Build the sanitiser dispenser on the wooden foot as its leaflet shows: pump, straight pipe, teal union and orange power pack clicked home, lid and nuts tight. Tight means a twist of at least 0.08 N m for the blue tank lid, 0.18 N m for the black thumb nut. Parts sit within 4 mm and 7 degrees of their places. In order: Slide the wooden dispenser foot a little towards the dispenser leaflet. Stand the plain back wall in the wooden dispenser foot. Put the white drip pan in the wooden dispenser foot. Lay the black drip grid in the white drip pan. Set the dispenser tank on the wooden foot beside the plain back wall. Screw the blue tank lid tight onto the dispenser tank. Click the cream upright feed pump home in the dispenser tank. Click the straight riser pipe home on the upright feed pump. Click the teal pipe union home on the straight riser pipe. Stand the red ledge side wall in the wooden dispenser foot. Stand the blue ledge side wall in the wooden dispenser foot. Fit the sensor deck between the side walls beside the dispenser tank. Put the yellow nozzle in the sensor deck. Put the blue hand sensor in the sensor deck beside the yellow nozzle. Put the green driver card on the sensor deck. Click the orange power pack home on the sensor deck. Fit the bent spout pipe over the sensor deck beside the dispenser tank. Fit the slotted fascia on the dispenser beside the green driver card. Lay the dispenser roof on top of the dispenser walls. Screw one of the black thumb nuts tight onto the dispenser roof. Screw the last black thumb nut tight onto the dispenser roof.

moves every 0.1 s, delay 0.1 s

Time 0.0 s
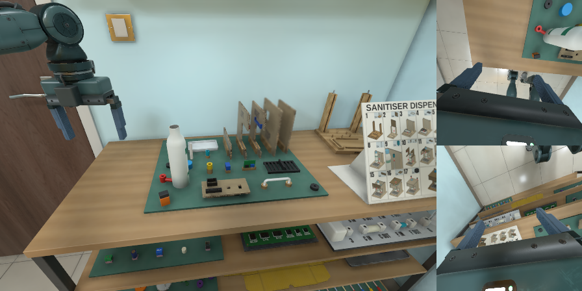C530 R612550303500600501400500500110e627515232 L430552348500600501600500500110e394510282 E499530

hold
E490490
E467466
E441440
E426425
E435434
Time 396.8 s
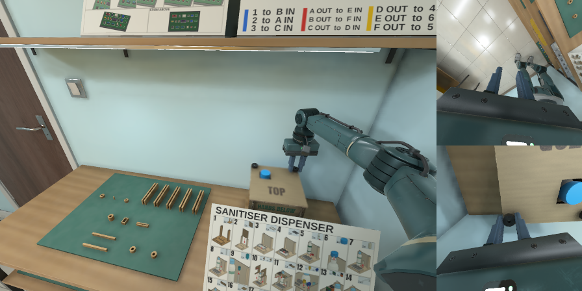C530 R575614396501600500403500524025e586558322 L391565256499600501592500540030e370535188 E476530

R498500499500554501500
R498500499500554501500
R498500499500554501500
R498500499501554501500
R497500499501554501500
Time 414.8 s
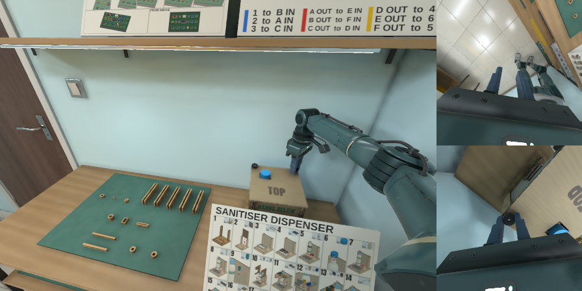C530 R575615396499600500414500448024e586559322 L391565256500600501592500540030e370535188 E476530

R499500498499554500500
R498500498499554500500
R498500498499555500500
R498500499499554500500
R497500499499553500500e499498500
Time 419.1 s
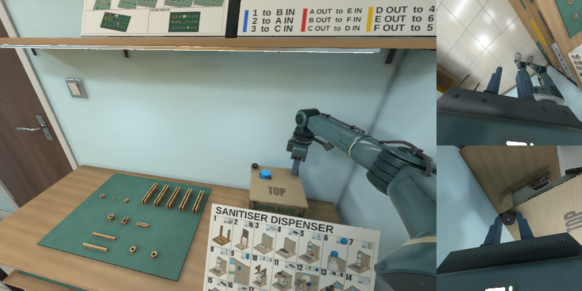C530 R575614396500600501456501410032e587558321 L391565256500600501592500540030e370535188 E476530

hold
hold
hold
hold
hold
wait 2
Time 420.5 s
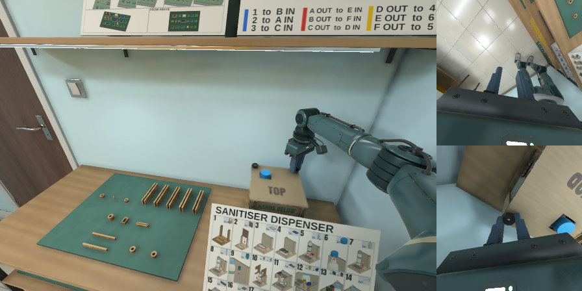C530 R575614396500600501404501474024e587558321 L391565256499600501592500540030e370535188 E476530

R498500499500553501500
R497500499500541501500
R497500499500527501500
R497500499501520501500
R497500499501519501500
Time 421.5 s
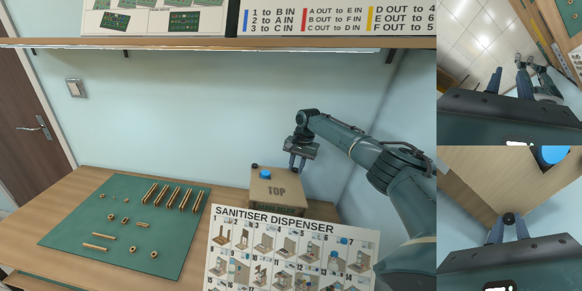C530 R575614396501600502435499576024e587559321 L391565256499600501592500540030e370535188 E476530

R497500500500532502500
R496500500501526502500
R496500500501525502500
R497500500501525502500
R497500499500525501500e501497500
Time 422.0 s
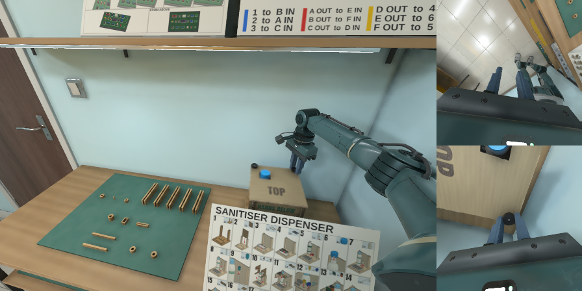C530 R575614396501600502482498598024e587560321 L391565256499600501592500540030e370535188 E476530

R497500500500525501500
R498500500501524501500
R498500500501518501500
R498500500501512501500
R500500500500495500500
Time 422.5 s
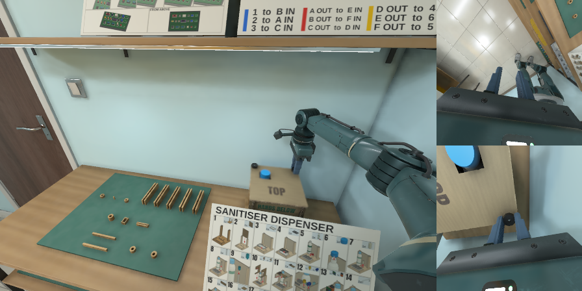C530 R575614396501600502516498599023e587559321 L391565256499600501592500540030e370535188 E476530

hold
hold
hold
hold
R500500500500504500500
R500500500500509500500
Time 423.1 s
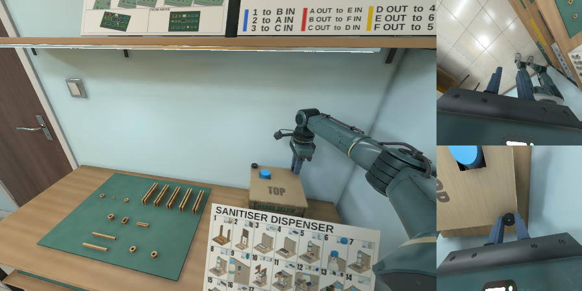C530 R575614396501600502511498599023e587559321 L391565256499600501592500540030e370535188 E476530

R500500500500512500500
R500500500500513500500
R500500500500513500500
R500500500501512500500
hold
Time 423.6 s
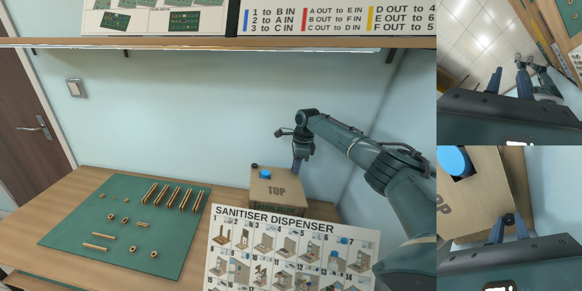C530 R575614396501600501532498595023e587559321 L391565256500600501592500540030e370535188 E476530

R500500500500503500500
hold
hold
R500500500500501500511
hold
hold
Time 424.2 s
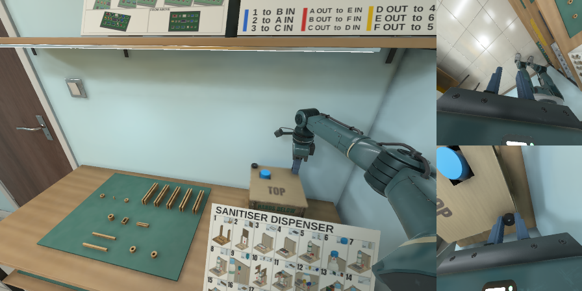C530 R575614396501600501534498594027e587559321 L391565256500600501592500540030e370535188 E476530

hold
R500498500
R500491500
R500481500500500500526
R499470496
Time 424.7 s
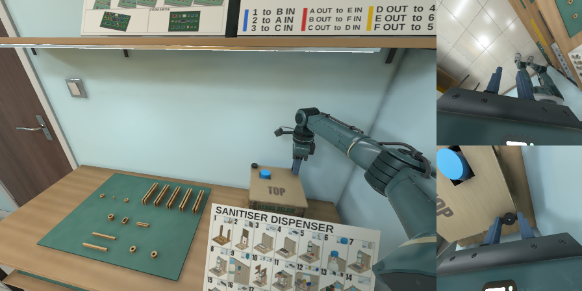C530 R575612396501600501534498594038e587558321 L391565256500600501592500540030e370535188 E476530

R497463492
R494462485
R492466481
R493473482e514491491
R495481487e510492493
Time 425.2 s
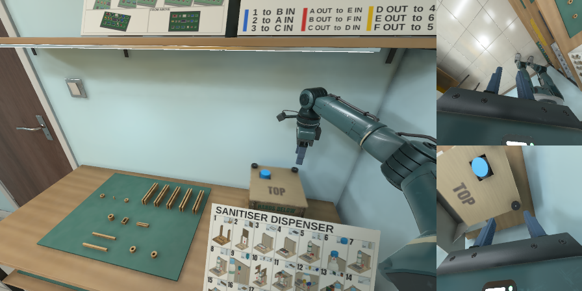C530 R572593389501600502534498594060e594553318 L391565256500600501592500540030e370535188 E476530

R497490493
hold
hold
hold
hold
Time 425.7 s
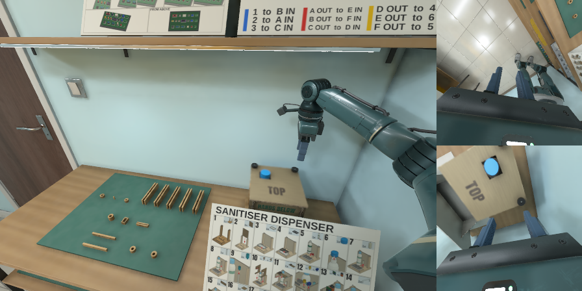C530 R571589387501600501534498594060e595552317 L391565256500600501592500540030e370535188 E476530

hold
hold
hold
hold
hold
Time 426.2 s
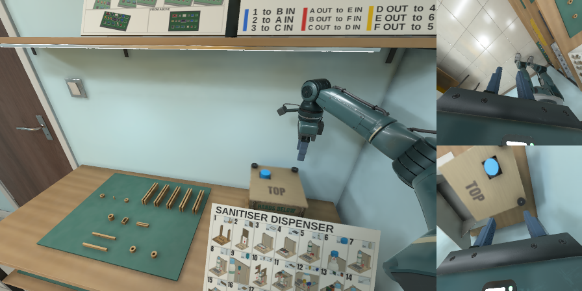C530 R571589387501600501534498594060e595552317 L391565256499600501592500540030e370535188 E476530

hold
hold
hold
hold
hold
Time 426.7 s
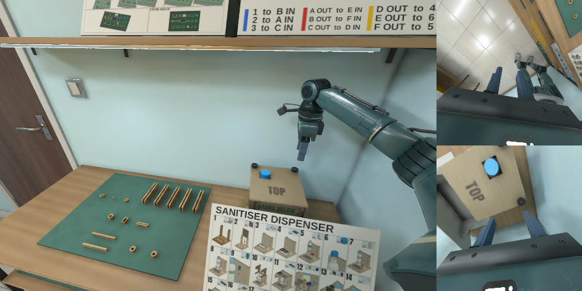C530 R571589387501600501534498594060e595552317 L391565256500600501592500540030e370535188 E476530

done
